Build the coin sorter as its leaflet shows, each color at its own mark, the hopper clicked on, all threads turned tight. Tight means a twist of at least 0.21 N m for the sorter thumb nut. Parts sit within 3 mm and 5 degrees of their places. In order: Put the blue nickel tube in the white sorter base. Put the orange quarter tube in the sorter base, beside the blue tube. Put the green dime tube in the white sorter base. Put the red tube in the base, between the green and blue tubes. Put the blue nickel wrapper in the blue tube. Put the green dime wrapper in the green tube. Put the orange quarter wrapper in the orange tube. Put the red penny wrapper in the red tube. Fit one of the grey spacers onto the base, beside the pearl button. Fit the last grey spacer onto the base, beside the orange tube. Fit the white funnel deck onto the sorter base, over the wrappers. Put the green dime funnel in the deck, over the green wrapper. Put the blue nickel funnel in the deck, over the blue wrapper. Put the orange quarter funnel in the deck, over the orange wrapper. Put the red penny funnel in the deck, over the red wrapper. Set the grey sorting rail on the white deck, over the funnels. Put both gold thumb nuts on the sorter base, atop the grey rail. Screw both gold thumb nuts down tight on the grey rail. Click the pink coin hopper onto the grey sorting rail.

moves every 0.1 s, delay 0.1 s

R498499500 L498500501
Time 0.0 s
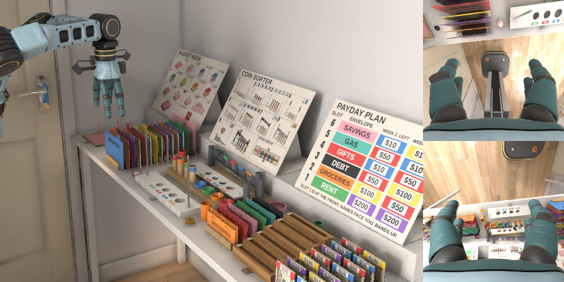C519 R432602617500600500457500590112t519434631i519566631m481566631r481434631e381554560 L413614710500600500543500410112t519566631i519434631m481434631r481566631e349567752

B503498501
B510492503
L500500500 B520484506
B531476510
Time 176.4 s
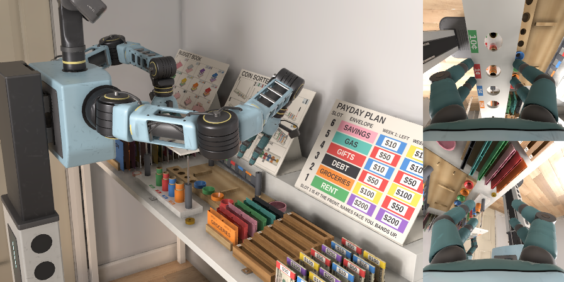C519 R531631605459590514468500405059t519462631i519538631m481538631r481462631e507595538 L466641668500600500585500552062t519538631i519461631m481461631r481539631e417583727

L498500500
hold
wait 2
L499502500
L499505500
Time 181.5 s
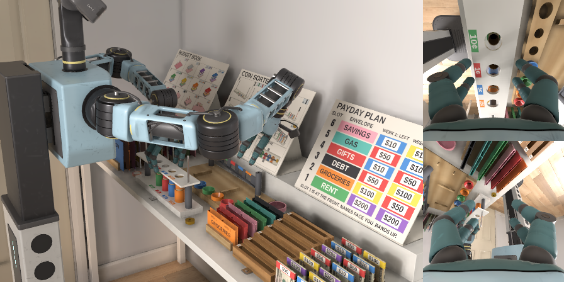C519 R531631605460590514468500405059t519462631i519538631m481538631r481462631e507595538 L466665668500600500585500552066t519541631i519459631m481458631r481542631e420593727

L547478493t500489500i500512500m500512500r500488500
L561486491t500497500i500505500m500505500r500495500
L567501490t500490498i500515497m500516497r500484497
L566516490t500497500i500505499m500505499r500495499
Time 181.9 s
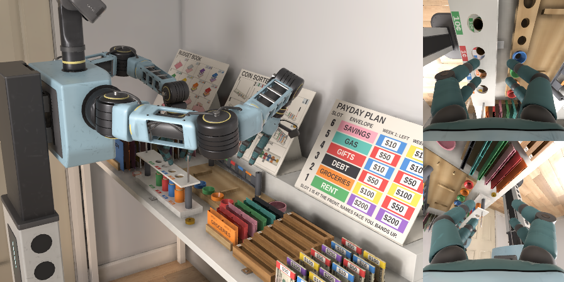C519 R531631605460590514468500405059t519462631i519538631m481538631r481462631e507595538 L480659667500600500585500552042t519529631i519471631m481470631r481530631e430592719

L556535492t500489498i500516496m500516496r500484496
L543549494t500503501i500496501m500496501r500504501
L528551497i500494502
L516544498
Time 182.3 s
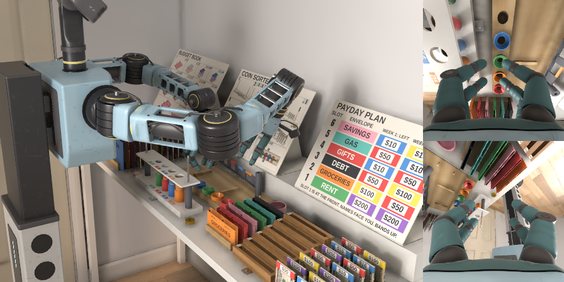C519 R531631605460590514468500405059t519462631i519538631m481538631r481462631e507595538 L496667664499600500585501552023t519521630i519482629m481481629r481519629e437597711

L507529500
L502516500
hold
hold
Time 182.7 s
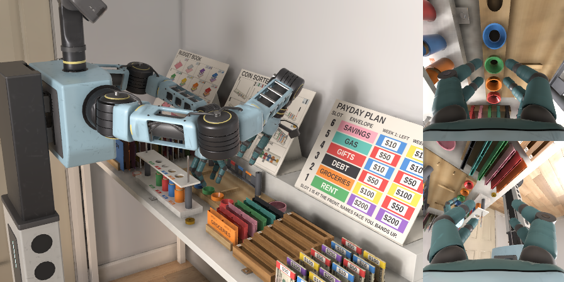C519 R531631605460590514468500405059t519462631i519538631m481538631r481462631e507595538 L501679664500600500585500552037t519527631i519474631m481474631r481526631e440603706

hold
hold
L499507500
L498514500
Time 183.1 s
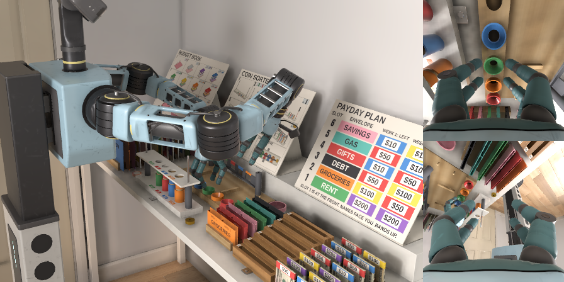C519 R531631605460590514468500405059t519462631i519538631m481538631r481462631e507595538 L501679664500600500585500552037t519527631i519473631m481473631r481527631e440603706

L498518500
L498517500t500496500i500505500m500504500r500496500
L499512500
L499507500t500496500i500505500m500504500r500496500
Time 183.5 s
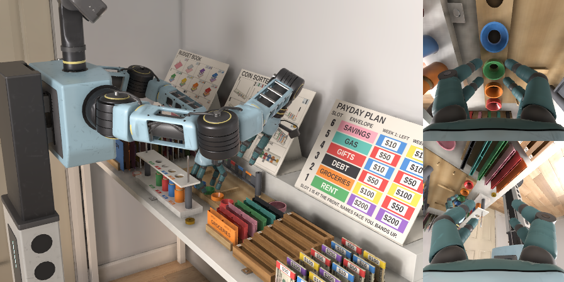C519 R531631605460590514468500405059t519462631i519538631m481538631r481462631e507595538 L501684664500600500585500552032t519524631i519476631m481476631r481524631e440606705

Lt500496500i500505500m500504500r500496500
Lt500496500i500505500m500504500r500496500
Lt500496500i500505500m500504500r500496500
Lt500496500i500505500m500504500r500496500
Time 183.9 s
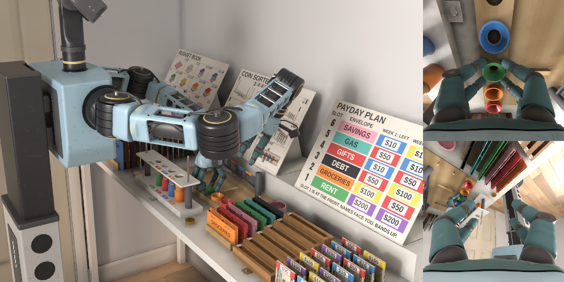C519 R531631605460590514468500405059t519462631i519538631m481538631r481462631e507595538 L501685664500600500585500552022t519519631i519481631m481480631r481520631e440606705

Lt500501500i500500499m500504500r500501500
Lt500498499i500505498m500504499r500496499
Lt500494498i500511496m500509497r500489497
Lt500490497i500515495m500512495r500485495
L498494501t500493498i500511497m500509497r500488496
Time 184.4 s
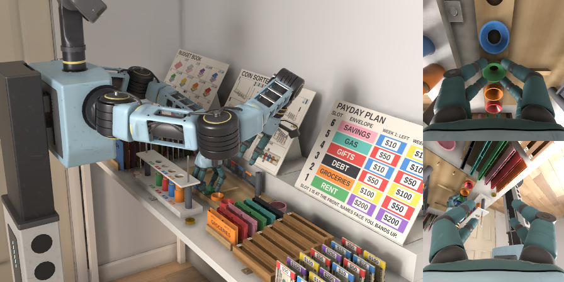C519 R531631605460590514468500405059t519462631i519538631m481538631r481462631e507595538 L501685664500600500585500552019t519518630i519483631m481482631r481519631e440606705

L498488500
L499485500e500491502
L499485500i500511496m500509497e501490501
hold
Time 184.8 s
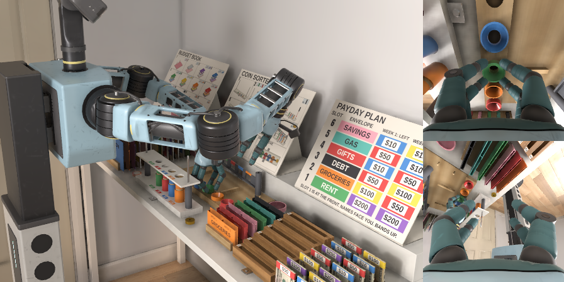C519 R531631605460590514468500405059t519462631i519538631m481538631r481462631e507595538 L501682664500600500585500552018t519517630i519484631m481483630r481518631e440604706

hold
hold
hold
hold
